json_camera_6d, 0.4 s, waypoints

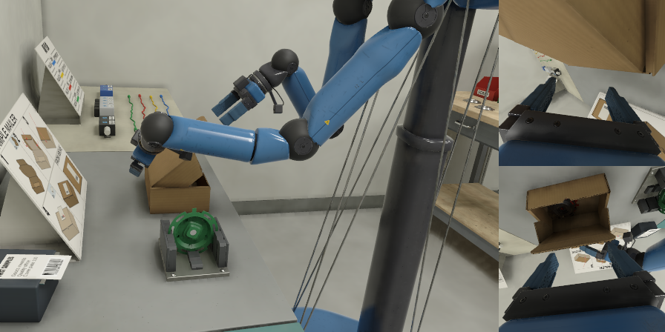R -75 -138 1269, -77 64 2, 27 36 -89, 94. L -275 -27 1234, -32 24 91, -44 82 -37, 94. Base. Camera 567, 9 -93 -35
{"right": {"position": [-0.075, -0.138, 1.269], "rotation": [0.578, 0.683, 0.447, 0.269, 0.357, -0.894], "gripper": 0.094}, "left": {"position": [-0.275, -0.027, 1.234], "rotation": [0.837, 0.524, 0.160, -0.441, 0.817, -0.371], "gripper": 0.094}, "base": [0.000, 0.000, 0.000]}

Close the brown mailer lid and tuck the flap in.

{"right": {"position": [-0.076, -0.137, 1.269], "rotation": [0.578, 0.683, 0.446, 0.269, 0.357, -0.895], "gripper": 0.094}, "left": {"position": [-0.276, -0.027, 1.235], "rotation": [0.837, 0.523, 0.160, -0.440, 0.817, -0.372], "gripper": 0.094}, "base": [0.000, 0.000, 0.000]}
